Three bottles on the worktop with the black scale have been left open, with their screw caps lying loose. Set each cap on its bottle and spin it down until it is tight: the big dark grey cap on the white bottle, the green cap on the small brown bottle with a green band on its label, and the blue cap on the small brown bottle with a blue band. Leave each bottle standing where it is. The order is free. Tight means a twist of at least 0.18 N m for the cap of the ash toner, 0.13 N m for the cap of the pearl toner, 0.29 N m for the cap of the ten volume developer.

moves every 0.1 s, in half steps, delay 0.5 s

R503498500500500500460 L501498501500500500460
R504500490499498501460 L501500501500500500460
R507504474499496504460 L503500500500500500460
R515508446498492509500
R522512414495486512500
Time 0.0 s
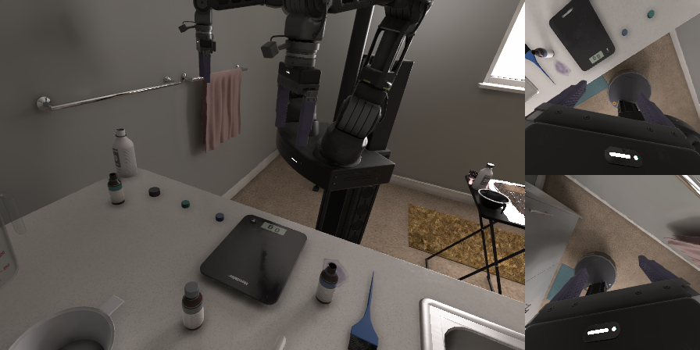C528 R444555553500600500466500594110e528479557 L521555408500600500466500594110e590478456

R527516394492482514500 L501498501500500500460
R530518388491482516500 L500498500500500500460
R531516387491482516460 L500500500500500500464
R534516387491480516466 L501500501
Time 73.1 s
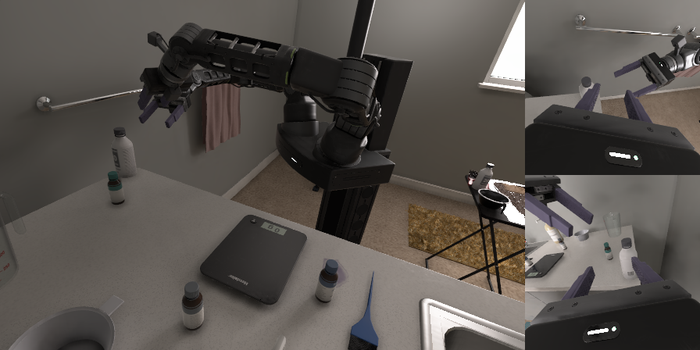C528 R420575466477533408403500524082e483554598 L427556448446564554571500571055e546522395

L503498500
hold
hold
hold
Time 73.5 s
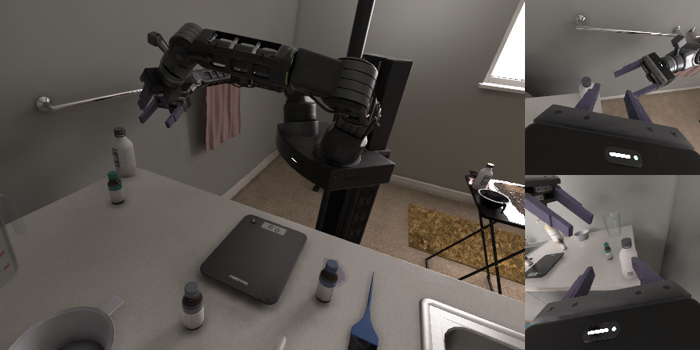C528 R420575466477533408403500524082e483554598 L427556448446564554571500571055e546522395

done
